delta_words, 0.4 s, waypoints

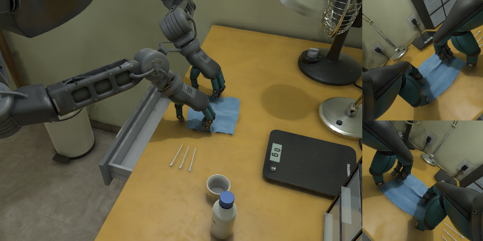R 33 642 640, 0 100 2, 99 0 -11, 48, tips 15 16 124, 21 79 125, 3 78 126, -13 79 122. L 70 641 755, 0 100 -2, -89 1 46, 36, tips 15 -25 124, 21 -75 125, 4 -76 125, -12 -71 122. Base. Camera 1561, 0 71 70, 100 0 0

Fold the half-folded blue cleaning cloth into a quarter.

R right 21 up 51 near 12 tipaway 3 open 1t500500500i500500500m500500499r500500500 L right 24 up 51 near 4 tipnear 2 tipleft 2 open 12t500509500i500497500m500497501r500492500 B500500500
